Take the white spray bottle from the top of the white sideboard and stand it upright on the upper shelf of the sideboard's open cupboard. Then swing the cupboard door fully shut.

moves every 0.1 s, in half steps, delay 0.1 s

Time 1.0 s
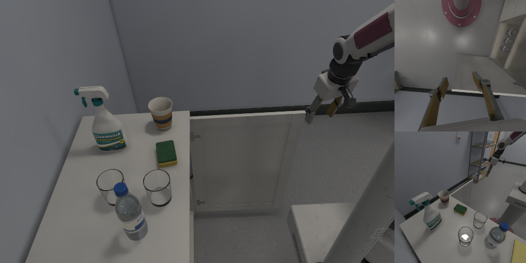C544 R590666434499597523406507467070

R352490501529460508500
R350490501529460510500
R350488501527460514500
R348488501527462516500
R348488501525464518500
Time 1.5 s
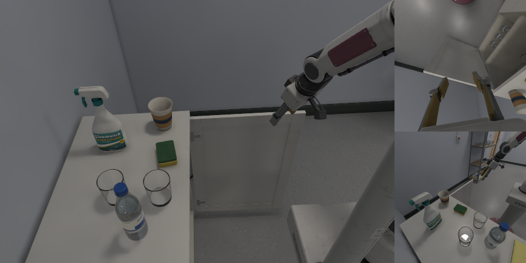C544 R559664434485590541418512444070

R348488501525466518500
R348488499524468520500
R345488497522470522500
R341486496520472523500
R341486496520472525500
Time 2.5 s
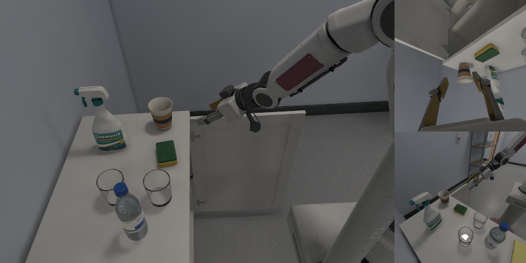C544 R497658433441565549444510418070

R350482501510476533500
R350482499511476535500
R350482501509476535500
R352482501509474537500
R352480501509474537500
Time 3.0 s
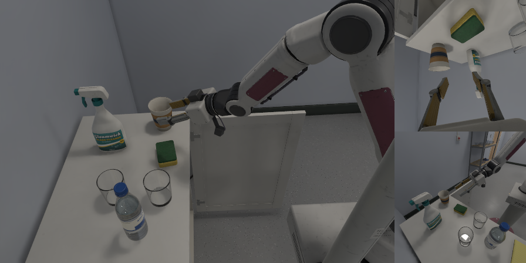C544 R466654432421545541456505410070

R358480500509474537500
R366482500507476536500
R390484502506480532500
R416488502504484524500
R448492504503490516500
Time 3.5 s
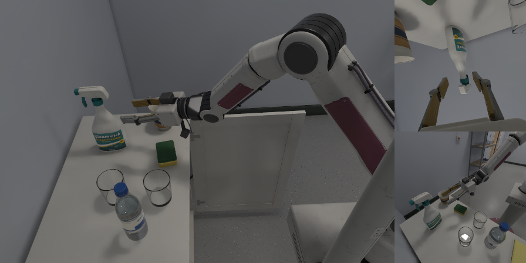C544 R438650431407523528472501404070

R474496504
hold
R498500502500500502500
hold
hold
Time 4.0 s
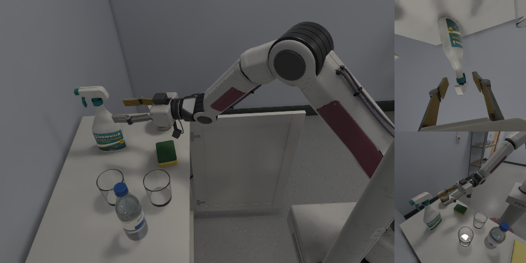C544 R433649431405518525475500403070

R484500507
R467502514
R438504525
R420506530
R412508529
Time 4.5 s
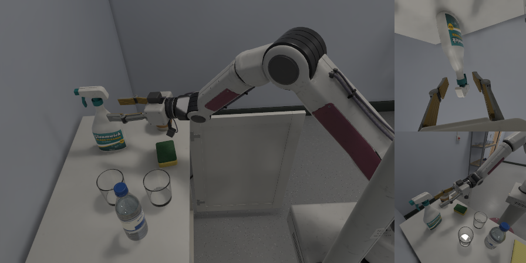C544 R427650434405518525475500403070

R418508524
R433506519
R451504514
R471502508
hold
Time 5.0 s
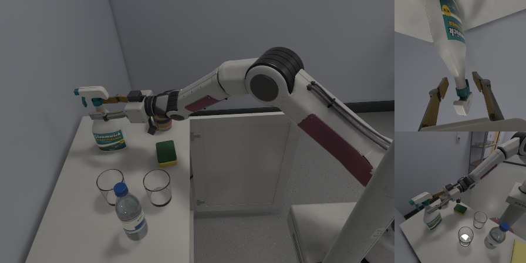C544 R412651438405518525475500403070

hold
R500500500500500500460
R500500500500500500460
R500500500500500500460
hold
R500500500500500500460
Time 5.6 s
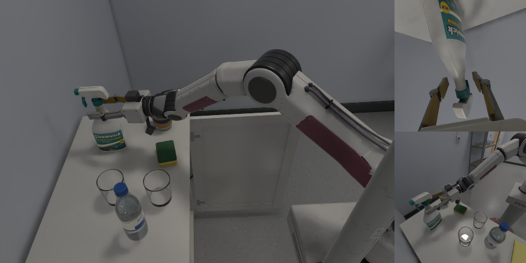C544 R411651438405518525475500403062

R500500500500500500461
hold
hold
R500496500
R500482500
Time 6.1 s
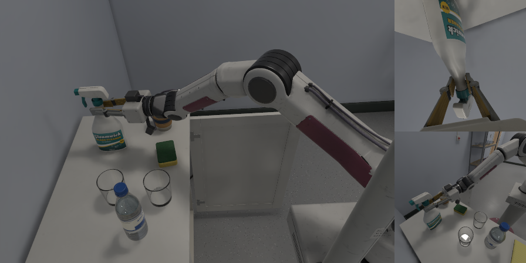C544 R411651438405518525475500403029

R502464500
R508440501
R514422503
R520426505
R520440505
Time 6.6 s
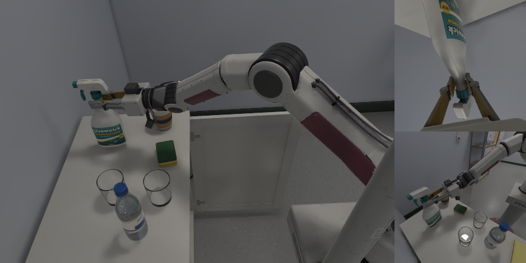C544 R413643439405518525475500403029

R514462503
hold
hold
hold
R520496501
R542496499
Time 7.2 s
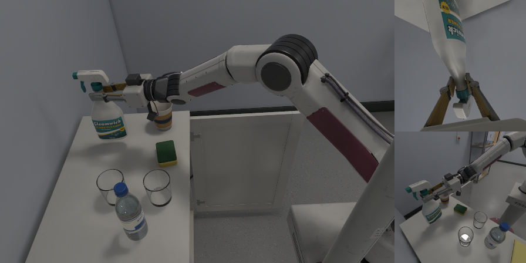C544 R415637439405518525475500403029

R578494498500498502500
R604490494
R628490493500496500500
R640490492502496500500
R646490491
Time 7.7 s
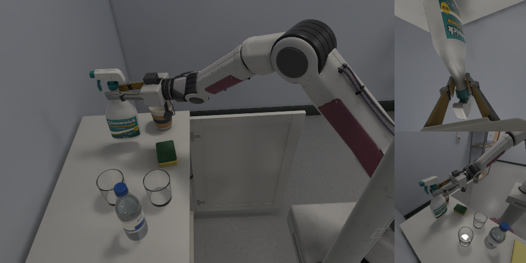C544 R430636439404517524475500403029

R646492491502496500500
R648490491500496500500
R648492491500494500500
R648492491
R646496491500496500500
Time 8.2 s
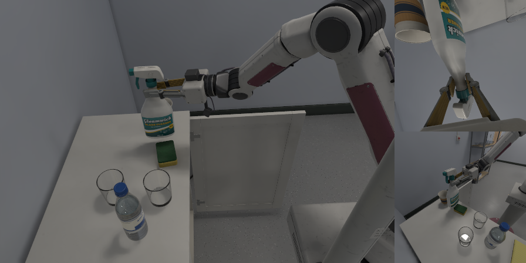C544 R461635437404517522478500402029

R646506491500496500500
R642522492500494500500
R632548490
R617576487500494502500
R593604487500494502500
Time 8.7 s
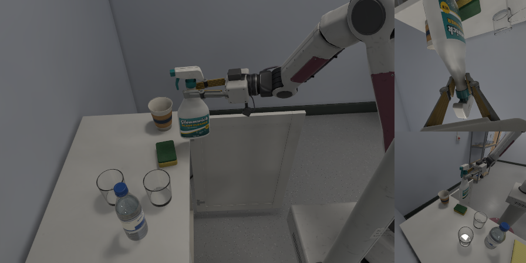C544 R490637436403518519481500402029

R569624487500494500500
R541638487500494500500
R523644486
R511646487498494500500
R507646487
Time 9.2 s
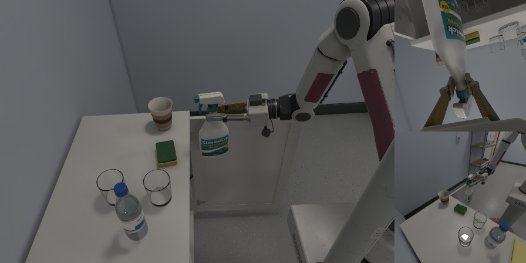C544 R504662434403517515485501401029

R505646490498496498500
R505646488500496498500
R505644490500496498500
R505644490
R505644488498496500500
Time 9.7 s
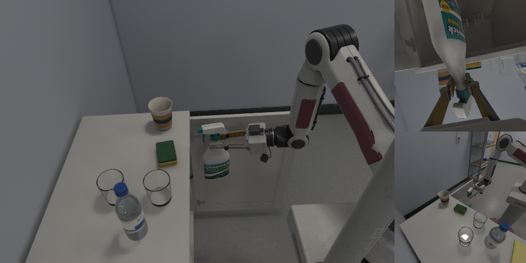C544 R505693432402517512488501401029

R501644488498496500500
R487642487498494500500
R467636486500496498500
R435618487500496498500
R409596487500496498500
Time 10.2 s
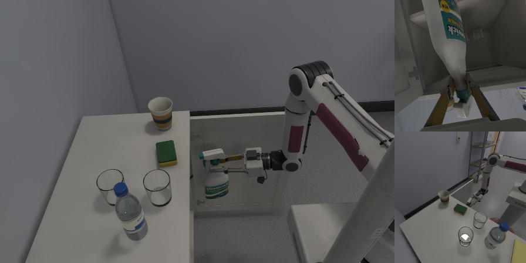C544 R504723429402516508492500400029

R383564487
R367540488500496498500
R357518488
R353504491500498500500
R353500491500498500500
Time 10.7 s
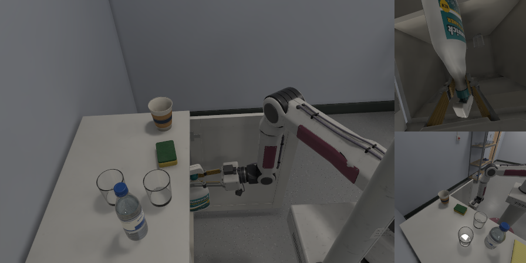C544 R481738426402517505495500400029

R359498490500498500500
R377506493
R403514493
R436524497500500500500
R464528499
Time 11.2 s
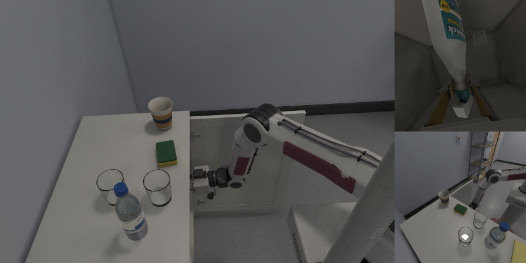C544 R452741424402517504496500400029

R484526501
R494518502
hold
hold
R500504500
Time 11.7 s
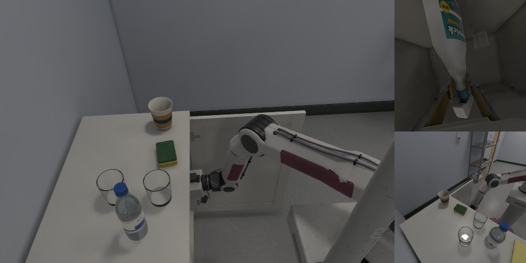C544 R449745424401517503497500400029

hold
hold
R500498500500500500500
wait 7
R500498500500500500512
R500500500
hold
hold
hold
R512504499
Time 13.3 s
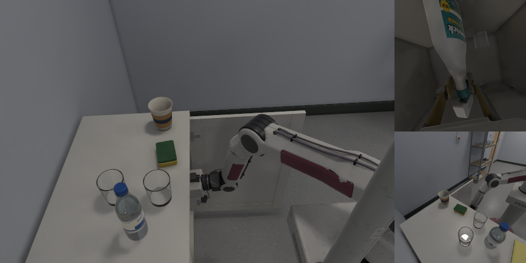C544 R449745424401517503497500400041

R530506498
R560504498500500498500
R588500496
R613490506500500496500
R624478519499498492500
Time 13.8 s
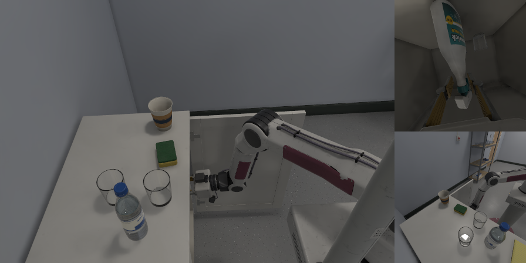C544 R461745423402518504496500400041

R623464539499496486500
R618454556499494482500
R613446564498494478500
R611442568500494474500
R609438568500494472500
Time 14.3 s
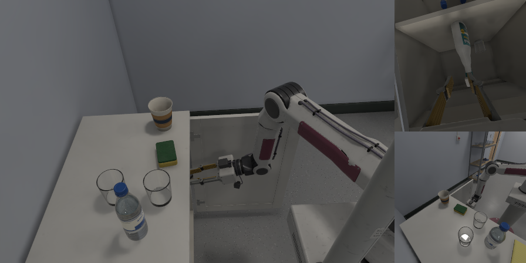C544 R483737433404528502498500400041

R609434568500492470500
R609430566500492468500
R609426564502492468500
R607424560502494466500
R607422558501492464500
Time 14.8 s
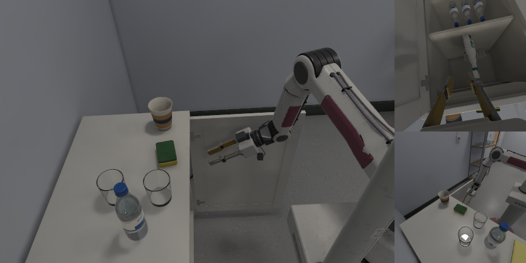C544 R506723446412548498503501400041

R604418557501492462500
R604416555503492462500
R604414555503492462500
R606414554503492462500
R603416563503492462500
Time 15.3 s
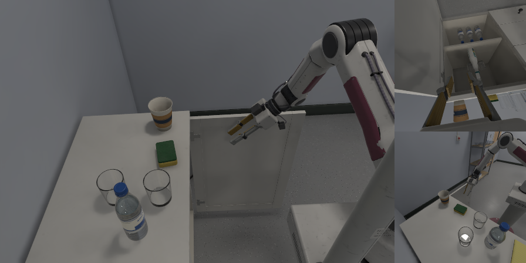C544 R527707457427568494509501400041

R600422573503494462500
R585434590503494462500
R570446607504494466500
R548466615502494470500
R530484614502496476500
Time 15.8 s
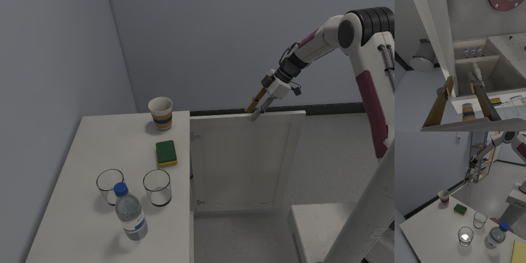C544 R545692474447585493514500401041

R516500607503498482500
R505516596503498486500
R502532582503498490500
R499546572503498492500
R500568558504500494500
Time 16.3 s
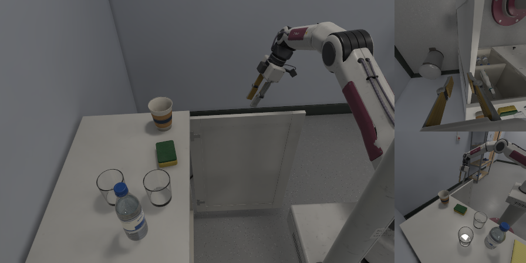C544 R547694494458590492517499401041

R499584544502500494500
R500584526
R499568512
R498540504
hold
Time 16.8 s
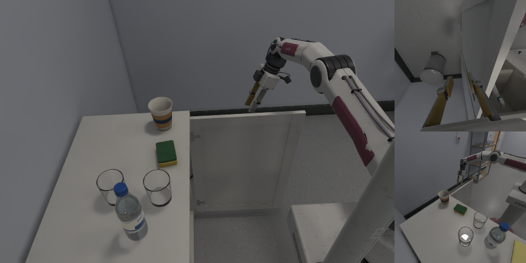C544 R547709502461592493517499401041

R500506500
R500502500
hold
hold
R499500492
R501500482
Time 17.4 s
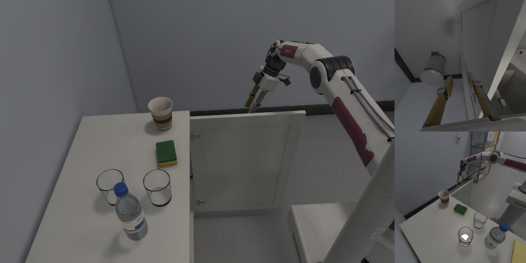C544 R547711502461592493517500401041

R502498470
R501498462500500502500
R503500456
R502500450500498502500
R503500438500498504500
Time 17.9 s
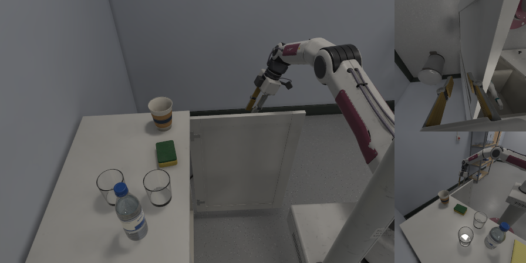C544 R548711495460591493517500401041

R502500424498496504500
R499500402497496508500
R494500388497496510500
R485500377497494512500
R479500373497494512500
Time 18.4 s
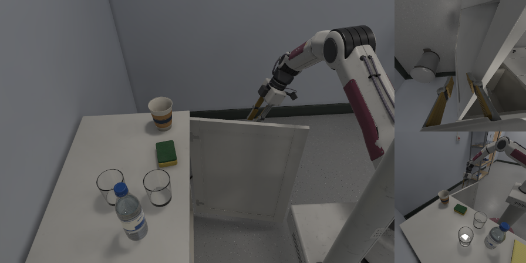C544 R547711477455589492519501402041

R469500374495494512500
R459500377495494512500
R447502382495494512500
R438502386495494512500
R430502391495494512500
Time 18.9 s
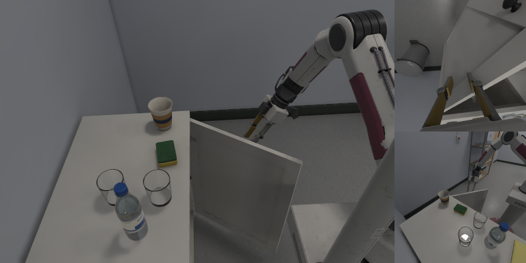C544 R539711449447584488523500403042

R420500400497494512500
R413500406497494512500
R405500413497494512500
R400500419495494512500
R394502428495494512500
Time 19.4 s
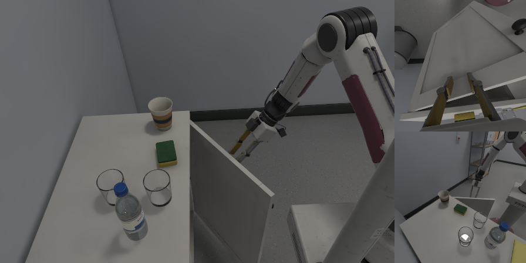C544 R523711431442580485526500403041

R397502441497496510500
R404502453497496510500
R413500464497496510500
R422500472497496510500
R430500479497498508500
